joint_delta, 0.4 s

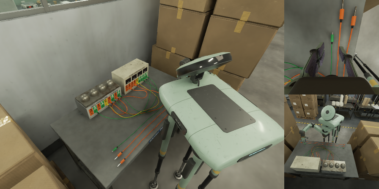R joints 96 103 -75 116 103 -96 81, 577 -265 85, 6 -9 -99, -86 -51 0, 44. Torso joints 582. Base. Camera -331 499 952, 69 -28 -67, -36 -93 3

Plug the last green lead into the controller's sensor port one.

R502495481505486506543500 B500500500
